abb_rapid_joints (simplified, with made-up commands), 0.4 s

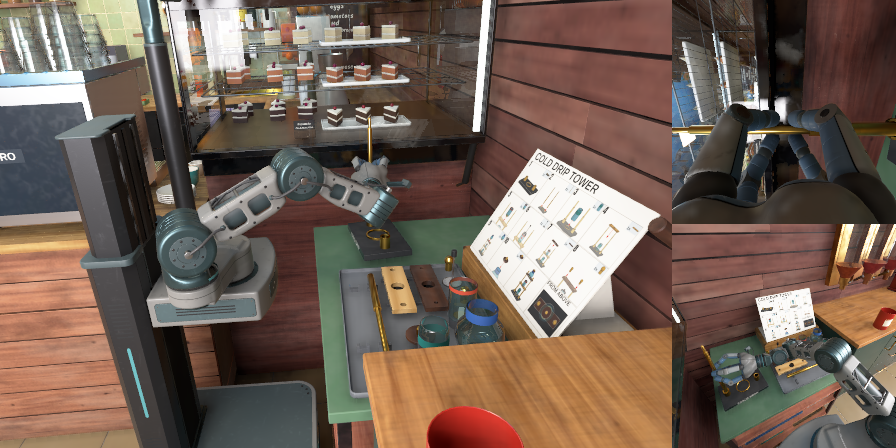R joints 102 -120 59 71 -70 -15 -172, 459 303 205, 11 99 0, -70 8 -71, 24, tips 0 -21 157, 21 0 157, 0 22 157, -22 0 157. Torso joints 472. Camera 300 -1021 625, 3 91 -41, 100 -6 -4
MoveAbsJ [101.7,-119.8,58.5,71.1,-70.5,-15.1,-172.1], v10, fine, tool0;
g_MoveTo 23.6;
Set_thumb [0.0,-21.0,157.2];
Set_index [20.7,0.0,157.2];
Set_middle [0.0,21.6,157.3];
Set_ring [-22.1,0.0,157.4];
Set_torso [471.9];

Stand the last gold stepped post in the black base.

MoveAbsJ [104.9,-120.8,59.4,70.1,-72.6,-14.1,-172.8], v40, fine, tool0;
g_MoveTo 39.5;
Set_thumb [0.0,-30.0,157.2];
Set_index [29.8,0.0,157.2];
Set_middle [0.0,29.7,157.4];
Set_ring [-29.1,0.0,157.4];
